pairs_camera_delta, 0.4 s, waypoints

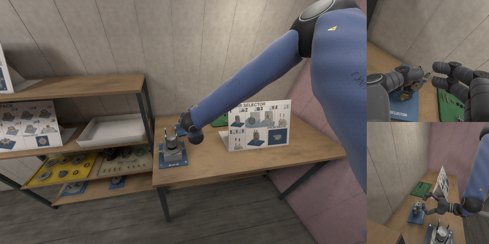R 34 -62 794, -9 -49 87, 81 -54 -22, 14, tips 0 -19 159, 15 17 160, -15 18 160. Base. Camera 1452, 0 -79 -62

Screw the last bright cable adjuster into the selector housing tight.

position x=+21 y=-3 z=-31 rotation rx=-12.2 ry=-2.4 rz=+5.1 grip=+1 thumb thumb_x=+0 thumb_y=-1 thumb_z=+0 index index_x=+0 index_y=-1 index_z=+0 middle middle_x=+0 middle_y=+0 middle_z=+0 | base forward=+0 left=+0 turn_left=+0.0
